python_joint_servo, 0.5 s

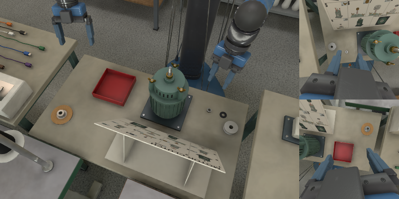R joints 38 5 116 15 -106 -42, 435 -426 350, 34 6 -94, 17 -99 0, 94. L joints -18 4 110 2 -99 -7, 484 74 310, 24 -11 -97, -44 -90 -1, 42. Torso joints 845. Base. Camera 938 -45 914, -49 -13 -86, -20 98 -3
right.servo_j([0.671, 0.079, 2.027, 0.267, -1.858, -0.730])
right.gripper.move(0.094)
left.servo_j([-0.322, 0.078, 1.913, 0.027, -1.730, -0.124])
left.gripper.move(0.042)
torso.move(0.845)
base.move(0.000, 0.000, 0.000)

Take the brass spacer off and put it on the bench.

right.servo_j([0.672, 0.079, 2.026, 0.268, -1.858, -0.730])
left.servo_j([-0.604, 0.165, 1.822, -0.023, -1.725, 0.062])
